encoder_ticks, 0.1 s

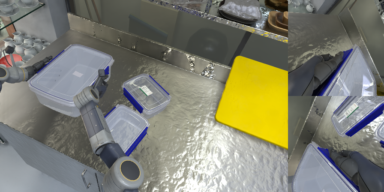R joints -28 79 -65 24 34 -42 155, 709 262 147, 50 83 -25, 54 -53 -66, 11, tips 69 87 86, 30 110 119, 5 116 127, -18 111 121, -42 94 104. L joints 54 61 -40 48 83 -58 55, 692 435 141, 56 -81 -18, -63 -55 54, 11, tips 68 -88 87, 29 -111 119, 6 -117 127, -19 -112 120, -42 -94 104. Torso joints 551. Camera 172 -167 843, 62 20 -76, 40 -91 9
1728,2952,1303,2316,2435,1566,3813,11,69,87,86,30,110,119,5,116,127,-18,111,121,-42,94,104,2658,2741,1593,2593,2993,1393,2679,11,68,-88,87,29,-111,119,6,-117,127,-19,-112,120,-42,-94,104,551

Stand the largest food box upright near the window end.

1685,2937,1282,2339,2373,1569,3927,11,69,87,87,30,110,119,5,115,127,-18,100,124,-41,84,106,2696,2727,1597,2583,3052,1351,2621,9,68,-88,87,29,-111,119,6,-112,128,-18,-97,124,-41,-87,106,552
